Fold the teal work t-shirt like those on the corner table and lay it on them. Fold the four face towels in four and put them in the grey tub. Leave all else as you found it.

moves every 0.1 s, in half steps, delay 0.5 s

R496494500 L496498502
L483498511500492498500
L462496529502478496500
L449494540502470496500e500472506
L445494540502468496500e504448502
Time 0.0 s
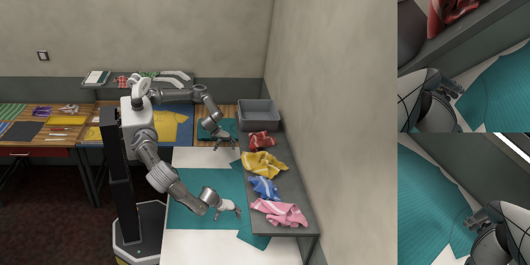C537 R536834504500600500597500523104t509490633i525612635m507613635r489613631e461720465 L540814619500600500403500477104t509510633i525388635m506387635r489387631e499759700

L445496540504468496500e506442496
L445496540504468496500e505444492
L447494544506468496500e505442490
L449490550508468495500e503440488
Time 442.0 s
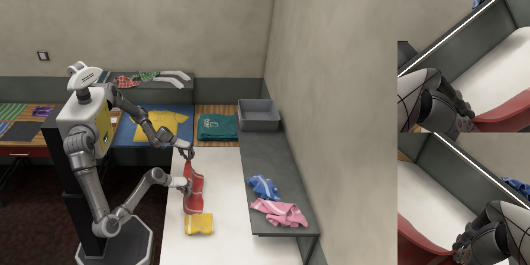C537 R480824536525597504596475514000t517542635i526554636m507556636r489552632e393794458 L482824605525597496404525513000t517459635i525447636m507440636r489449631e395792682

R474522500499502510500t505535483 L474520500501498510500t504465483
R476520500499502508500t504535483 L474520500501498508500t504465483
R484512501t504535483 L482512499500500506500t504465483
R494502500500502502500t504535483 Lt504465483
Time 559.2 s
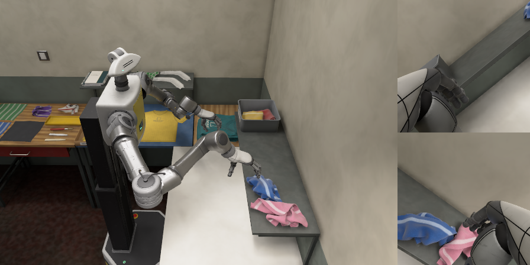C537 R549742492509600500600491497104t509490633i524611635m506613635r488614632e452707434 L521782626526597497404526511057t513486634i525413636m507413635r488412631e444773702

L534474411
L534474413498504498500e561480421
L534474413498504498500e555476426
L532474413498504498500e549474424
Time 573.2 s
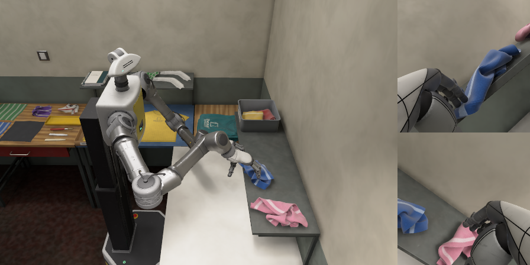C537 R549742491509600500600491497104t509490633i524611635m506613635r488614632e452707434 L553792571557581485422559520061t512487634i524410636m507410635r489410632e459788656

L502498502t501496500i500505500m500505500r500505500e510492501
L502496502t501496500i500506500m500505500r500505500
Lt501496500i500506500m500505500r500506500
L500498502t501496500i500507499m500505500r500506500
L500496502t501496500i500507499m500505500r500506500
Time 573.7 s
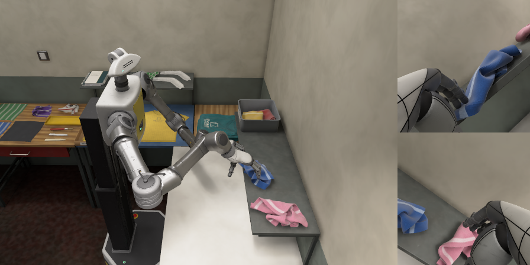C537 R549742491509600500600491497104t509490633i524611635m506613635r488614632e452707434 L554791571557581485422559520054t513484634i525414636m507413635r489415632e460788656

L502496502t501496500i500507500m500506500r500506500
Lt501496500i500505500m499506500r500506500
L500498502t501496500i500506500m499506500r500506500
L502496502t501496500i500507499m500507499r500506500
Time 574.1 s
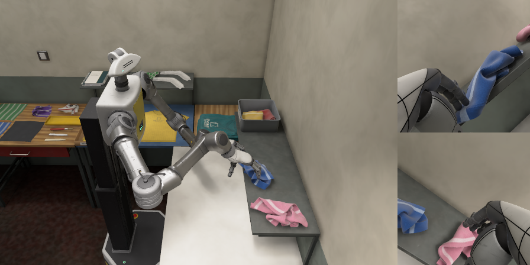C537 R549742491509600500600491497104t509490633i524611635m506613635r488614632e452707434 L555791570557581485422559520045t514479634i525418636m507417635r489422632e461787656

L502496502t501496500m500507499r500506500
L502498502t501496500i500506499m500507499r500506500
L500496502t501496500i500505500m500506499r500506500
L500496502t501496500i500505500m500506499r500506500
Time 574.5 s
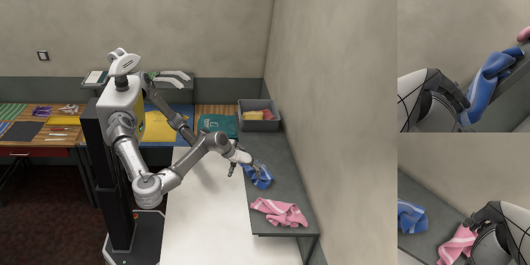C537 R549742491509600500600491497104t509490633i524611635m506613635r488614632e452707434 L555790570557581485422559520034t515474634i525424636m507422636r489430632e462787656

L502496502t501496500i499505500m500506500r500506499
L502496500t501496500i499506500m500505500r500501499
Lt501496500i500506500m500506500
L502496502t501496500i500507499m500506499
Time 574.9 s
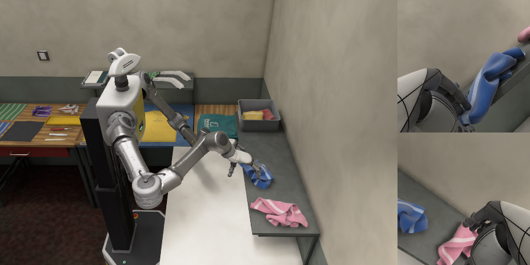C537 R549742491509600500600491497104t509490633i524611635m506613635r488614632e452707434 L556789570557581485422559520024t515469634i525430635m507428636r489438632e463786655

L502496502t501496500i500508499m500507499
Lt501496500i500507499m500507499
L500498502t501495500i500506499m500506499
Li499504500m499507499
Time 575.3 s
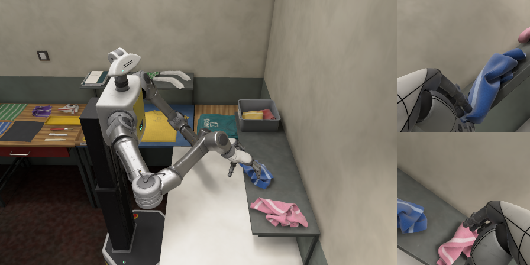C537 R549742491509600500600491497104t509490633i524611635m506613635r488614632e452707434 L557788570557581485422559520014t516464634i525435636m507433636r489444631e463786655

Lt501493499i499502499m499502499
Lt502486495i498509496m499506497r500501500
Lt503473489i497516493m500510495r500502499
Lt504465483i495522490m499513494r500504498
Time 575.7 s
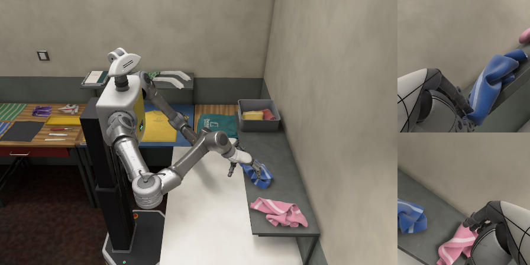C537 R549742491509600500600491497104t509490633i524611635m506613635r488614632e452707434 L558787570557581485422559520006t517461635i526441636m507438636r489442631e464785655

Lt504466484i494521491
L496498502t504466484
L494480500t504466484
L490460499t504466484
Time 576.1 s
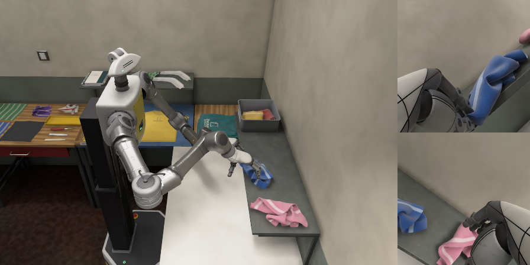C537 R549742491509600500600491497104t509490633i524611635m506613635r488614632e452707434 L558787570557581485422559520003t517459635i526441636m506439636r489442631e464785655

L490446495t504467484e524484494
L491444493t504467484e529480492
L493444492500500502500t504467484
L493444492t504467484
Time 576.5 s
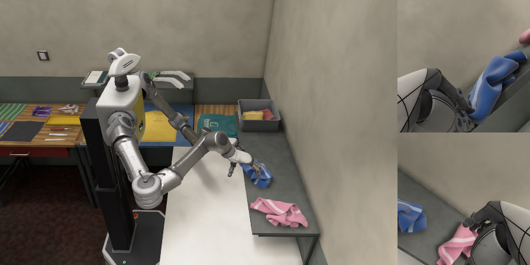C537 R549742491509600500600491497104t509490633i524611635m506613635r488614632e452707434 L557787569557581485422559520000t517458635i528444636m505440636r489446629e464785654

L493444492500500502500t504467484
L493444492502500502500t504467484
L493446492t504467484
L493446490500500502500t504467484e533474482
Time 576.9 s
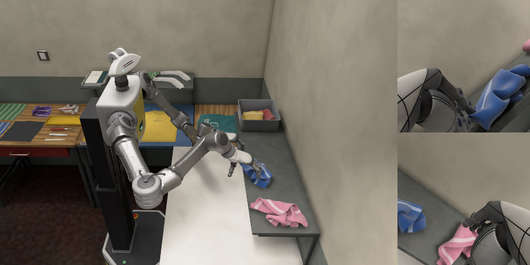C537 R549742491509600500600491497104t509490633i524611635m506613635r488614632e452707434 L556776568557581485421558520000t517458635i528444636m505441636r489446629e468783653

L494446494t504467484
L492448503500500502500t504467484
L491452517500498504500t504467484
L488454529t504467484
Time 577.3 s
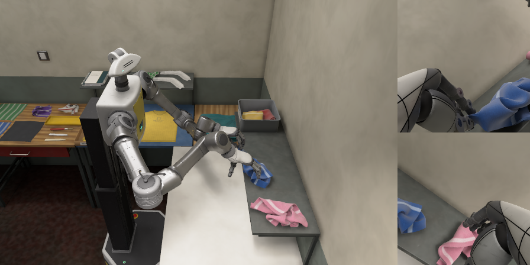C537 R549742491509600500600491497104t509490633i524611635m506613635r488614632e452707434 L555764566555582486421557521000t517458635i528444636m505441636r489446629e473779650

L488456535502498502500t504467484
L489456537502498502500t504467484
L488458535500498504500t504467484e519478515
L488458535500498504500t504467484
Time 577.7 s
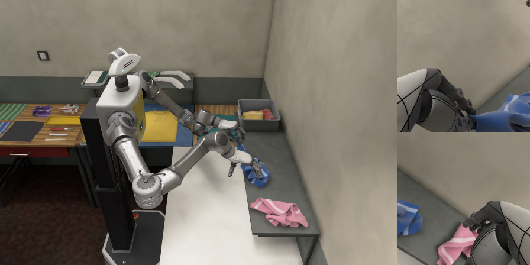C537 R549742491509600500600491497104t509490633i524611635m506613635r488614632e452707434 L554754565554583486420556521000t517458635i528444636m505441636r489446629e479775647

L488456535t504467484
L489456537502498504500t504467484
L488458535t504467484
L488456535500498502500t504467484
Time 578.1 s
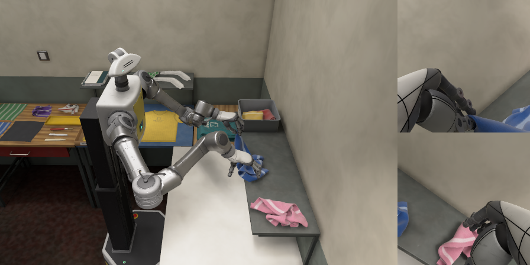C537 R549742491509600500600491497104t509490633i524611635m506613635r488614632e452707434 L552745572552584487418554520000t517458635i528444636m505441636r489446629e482772648

L487456537500498504500t504467484
L488460535t504467484
L491474521t504467484
Lt504467484
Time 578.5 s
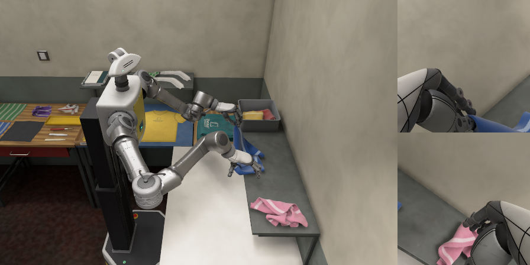C537 R549742491509600500600491497104t509490633i524611635m506613635r488614632e452707434 L550736579550586488417552519000t517458635i528444636m505441636r489446629e486767651

Lt504467484
Lt504467484
Lt504467484
Lt504467484
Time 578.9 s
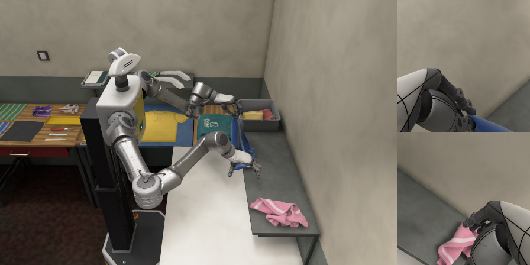C537 R549742491509600500600491497104t509490633i524611635m506613635r488614632e452707434 L548727586549586489416550519000t517458635i528444636m505441636r489446629e489763653

Lt504467484
Lt504467484
Lt504467484
Lt504467484
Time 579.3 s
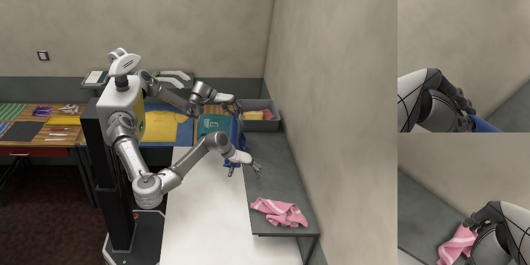C537 R549742491509600500600491497104t509490633i524611635m506613635r488614632e452707434 L548727586549587489415550519000t517458635i528444636m505441636r489446629e490762653

Lt504467484 B496499500
Lt504467484 B485496500
Lt504467484 B472493501
Lt504467484 B460489502
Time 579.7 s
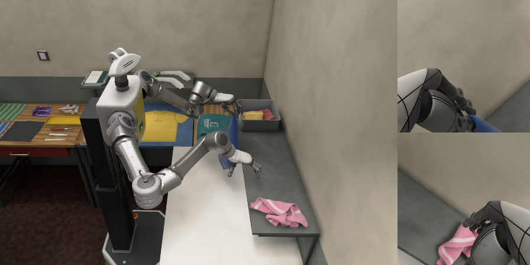C537 R549742491509600500600491497104t509490633i524611635m506613635r488614632e452707434 L548727586549587489415550519000t517458635i528444636m505441636r489446629e490762653

Lt504467484 B450487502
Lt504467484 B444485503
Lt504467484 B443485503
Lt504467484 B446486502
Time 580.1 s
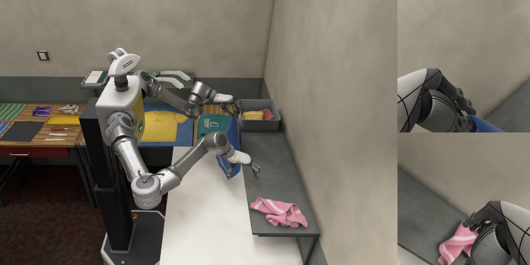C537 R547743491508600500600492497104t509490633i524611635m506613635r488614632e449707433 L546728586548587489415550519000t517458635i528444636m505441636r489446629e487762652

Lt504467484 B452488502
Lt504467484 B463490502
Lt504467484 B476493501
Lt504467484 B489497500
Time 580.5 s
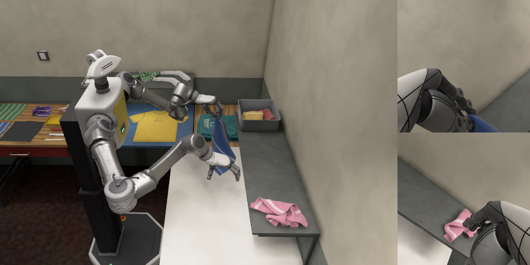C537 R522741486509600500600491498104t509490633i524611635m506613635r488614632e429706429 L521727581549586489416550518000t517458635i528444636m505441636r489446629e466762648

Lt504467484
Lt504467484
Lt504467484
Lt504467484
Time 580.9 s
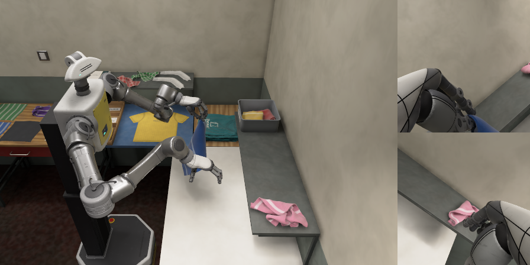C537 R505741483509600500600491498104t509490633i524611635m506613635r488614632e410707425 L502727577549586490415550518000t517458635i528444636m505441636r489446629e445763644

Lt504467484
Lt504467484
Lt504467484
Lt504467484
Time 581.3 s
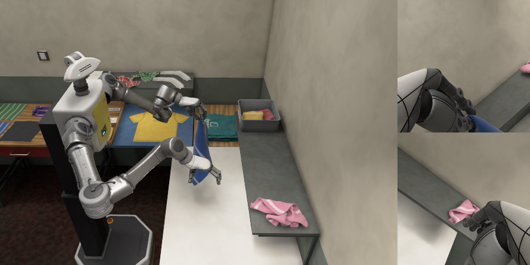C537 R505742483508600500600492498104t509490633i524611635m506613635r488614632e408707424 L503728577549587490415550517000t517458635i528444636m505441636r489446629e442763643

Lt504467484
Lt504467484
Lt504467484
R494502500 L494502500t504467484
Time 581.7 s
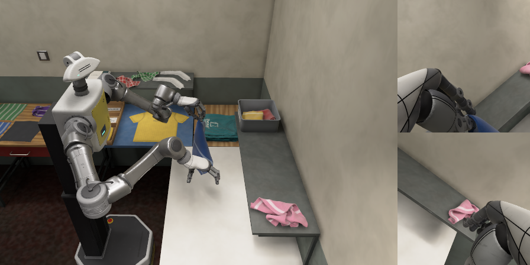C537 R503742482509600500600491498104t509490633i524611635m506613635r488614632e407707424 L501727577549586490415550518000t517458635i528444636m505441636r489446629e442762643

R496514502e504522502 L496514502t504467484e500518500
R498532504e506538504 L498532502t504467484e502534500
R498546504e506550504 L498546502t504467484e500546500
R500552502e502552502 L498552504t504467484e494550502
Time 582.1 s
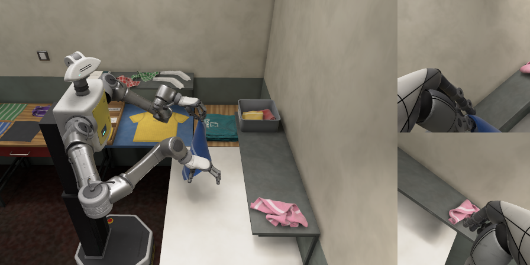C537 R504742482509600500600491498104t509490633i524611635m506613635r488614632e407707424 L502727577549587490415550518000t517458635i528444636m505441636r489446629e442762643

R498546502e502548502 L496546504t504467484e496546502
R494540502e504546502 L496542502t504467484e498542502
R494536502e504544502 L496536502t504467484e500540500
R496536502e504544502 L496538502t504467484e500540500
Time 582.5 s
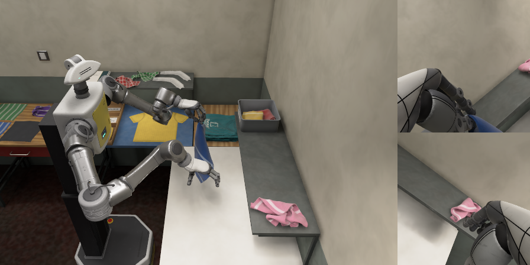C537 R504747482509600500600491498104t509490633i524611635m506613635r488614632e407711424 L501733577549587490415550518000t517458635i528444636m505441636r489446629e442766643

R498534502e506542504 L498536502t504467484e502538500
R498536502e506542504 L498536502t504467484e502538500
R498532502e504540502 L498532502t504467484e504536498
R498522502e506532502 L496522502t504467484e508528497
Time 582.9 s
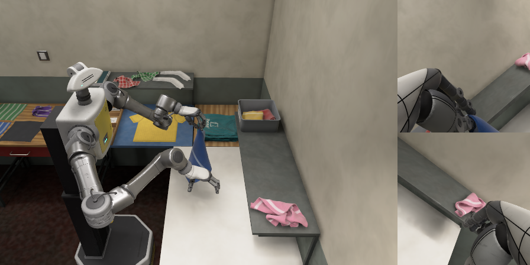C537 R504758482509600500600491498104t509490633i524611635m506613635r488614632e407721424 L502743577549587490415550518000t517458635i528444636m505441636r489446629e441777643

Lt504467484
Lt504467484
Lt504467484
Lt504467484
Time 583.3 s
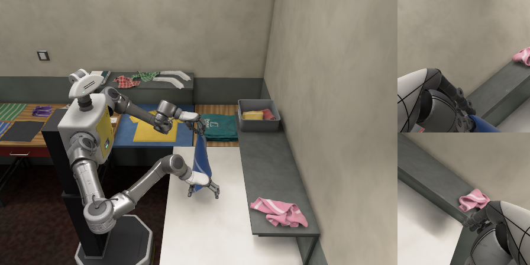C537 R504766482509600500600491498104t509490633i524611635m506613635r488614632e407729424 L502751577549587490415550518000t517458635i528444636m505441636r489446629e441785643

Lt504467484
Lt504467484
Lt504467484
Lt504467484
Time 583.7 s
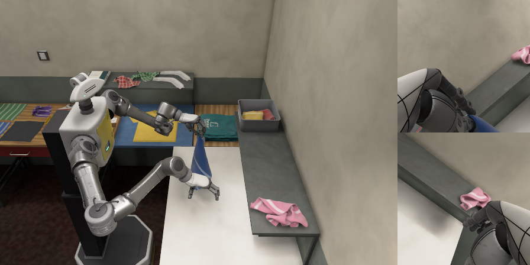C537 R504768482509600500600491498104t509490633i524611635m506613635r488614632e407733424 L502753577549587490415550518000t517458635i528444636m505441636r489446629e442789643

Lt504467484
Lt504467484
Lt504467484
Lt504467484
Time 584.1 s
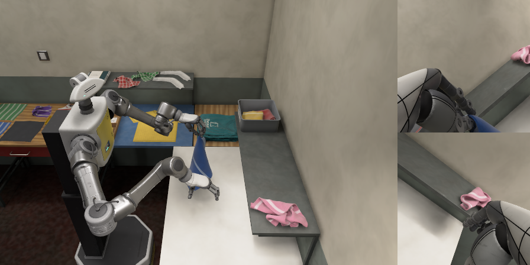C537 R504768482509600500600491498104t509490633i524611635m506613635r488614632e407733424 L502753577549587490415550518000t517458635i528444636m505441636r489446629e442789643

Lt504467484
Lt504467484
Lt504467484
Lt504467484
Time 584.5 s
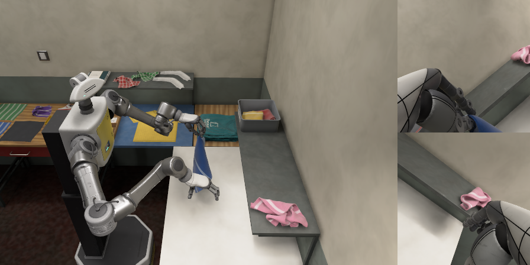C537 R504768482509600500600491498104t509490633i524611635m506613635r488614632e407733424 L501753577549587490415550518000t517458635i528444636m505441636r489446629e442789643

Lt504467484
Lt504467484
Lt504467484
Lt504467484
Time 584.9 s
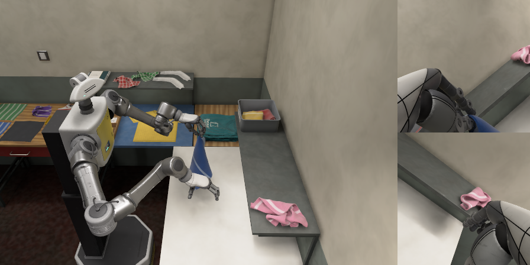C537 R504768482509600500600491498104t509490633i524611635m506613635r488614632e407733424 L502753577549587490415550518000t517458635i528444636m505441636r489446629e442789643

Lt504467484
Lt504467484
Lt504467484
Lt504467484
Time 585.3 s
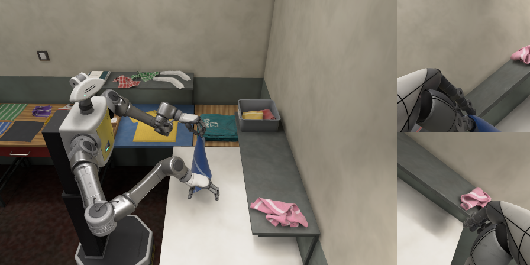C537 R504768482509600500600491498104t509490633i524611635m506613635r488614632e407733424 L502753577549587490415550518000t517458635i528444636m505441636r489446629e442789643

Lt504467484
Lt504467484
Lt504467484
Lt504467484
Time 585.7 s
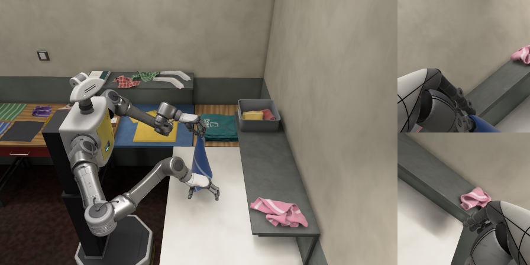C537 R504768482509600500600491498104t509490633i524611635m506613635r488614632e407733424 L501753577549587490415550518000t517458635i528444636m505441636r489446629e442789643

Lt504467484
Lt504467484
Lt504467484
Lt504467484
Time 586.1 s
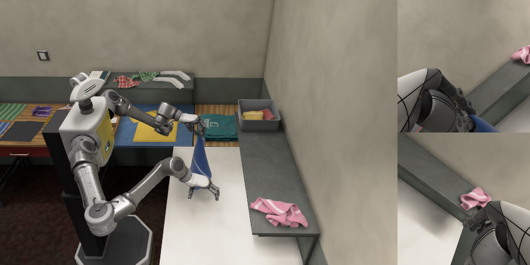C537 R504768482509600500600491498104t509490633i524611635m506613635r488614632e407733424 L501753577549587490415550518000t517458635i528444636m505441636r489446629e442789643

Lt504467484
Lt504467484
Lt504467484
Lt504467484
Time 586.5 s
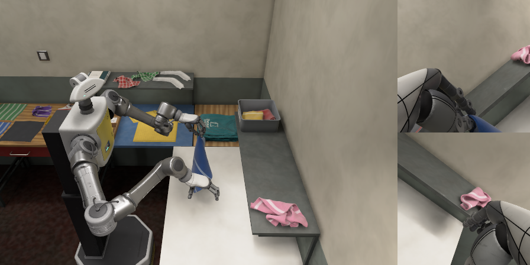C537 R504768482509600500600491498104t509490633i524611635m506613635r488614632e407733424 L501753577549587490415550518000t517458635i528444636m505441636r489446629e442789643

Lt504467484
Lt504467484
Lt504467484
Lt504467484
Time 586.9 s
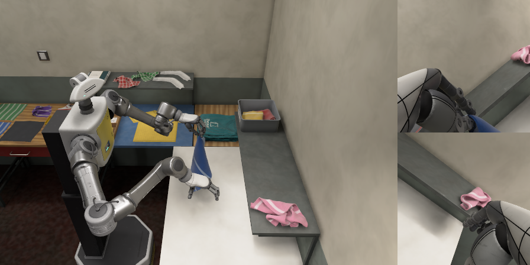C537 R504768482509600500600491498104t509490633i524611635m506613635r488614632e407733424 L501753577549587490415550518000t517458635i528444636m505441636r489446629e442789643

Lt504467484
Lt504467484
Lt504467484
Lt504467484
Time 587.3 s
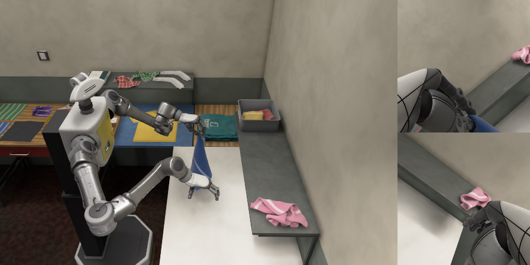C537 R504768482509600500600491498104t509490633i524611635m506613635r488614632e407733424 L501753577549587490415550518000t517458635i528444636m505441636r489446629e442789643

Lt504467484
Lt504467484
Lt504467484
Lt504467484
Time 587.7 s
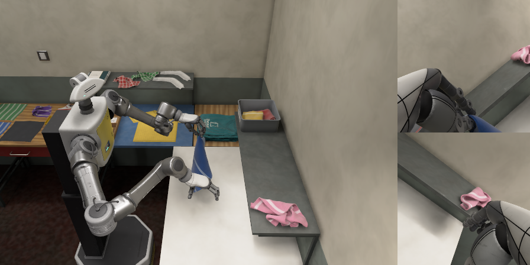C537 R504768482509600500600491498104t509490633i524611635m506613635r488614632e407733424 L501753577549587490415550518000t517458635i528444636m505441636r489446629e442789643

Lt504467484
Lt504467484
Lt504467484
Lt504467484
